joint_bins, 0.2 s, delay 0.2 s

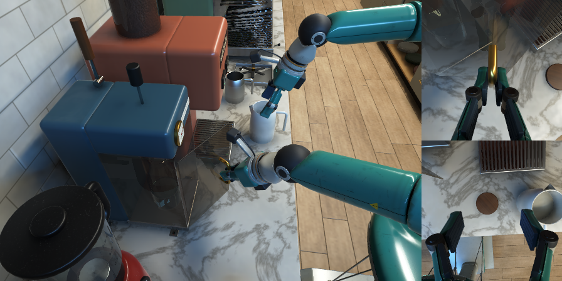R joints -4 14 83 -24 63 8, 552 -283 1142, 38 -1 -92, -2 -100 0, 74. L joints -28 40 82 -21 24 3, 636 -86 1065, 56 -41 -72, -58 -81 0, 9. Torso joints 530. Camera 589 367 1639, 14 -69 -71, -99 -15 -4

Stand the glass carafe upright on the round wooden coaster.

114 134 146 87 93 180 197 144 118 135 178 141 51 0 128
